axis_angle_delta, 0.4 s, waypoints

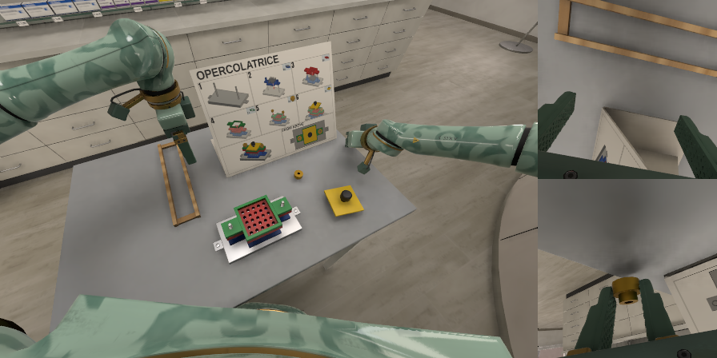R 658 -241 30, 70 5 -71, -5 100 2, 25. L 480 244 149, 0 0 -100, 87 50 0, 100. Base. Camera 142 6 497, 58 5 -81, 8 -100 0

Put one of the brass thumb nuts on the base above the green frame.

right position: -0.9 0.4 1.4; rotation: 0.80 0.44 -0.41 15.0; gripper: 1.5
left position: 0.0 0.0 0.0
base: 0.0 0.0 0.0
